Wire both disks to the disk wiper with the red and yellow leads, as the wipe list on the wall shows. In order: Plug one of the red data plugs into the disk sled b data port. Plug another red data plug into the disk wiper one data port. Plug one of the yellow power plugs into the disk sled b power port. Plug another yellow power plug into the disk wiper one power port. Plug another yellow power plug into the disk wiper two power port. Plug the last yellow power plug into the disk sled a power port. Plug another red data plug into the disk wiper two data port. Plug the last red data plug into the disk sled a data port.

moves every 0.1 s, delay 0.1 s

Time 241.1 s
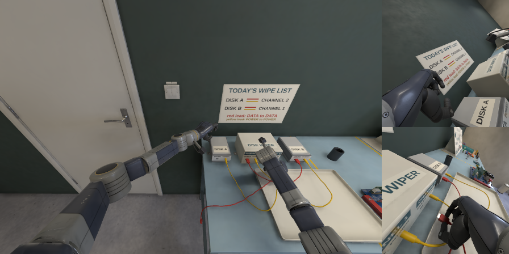C537 R610660364500597525600500499005t518532607i518560608m507545562r490544556l478542551e591618272 L535626400553571547447571453016t517475606i517431607m506457575r490460566l479461560e445593307 E500537

hold
hold
hold
hold
hold
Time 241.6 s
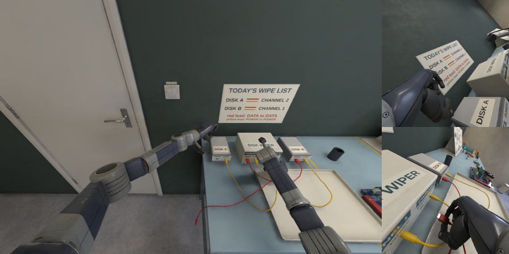C537 R610660364500597525600500499005t518532606i518560608m507545562r490544556l478542551e591618272 L535626400553571547447571453016t517475606i517431607m506457575r490460566l479461560e445593307 E500537

hold
hold
hold
hold
hold
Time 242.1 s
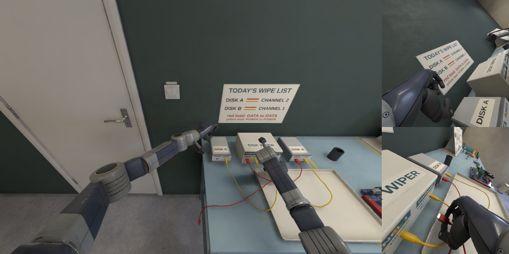C537 R610660364500597525600500499005t518532606i518560608m507545562r490544556l478542551e591618272 L535626400553571547447571453016t517475606i517431607m506457575r490460566l479461560e445593307 E500537

hold
hold
hold
hold
hold
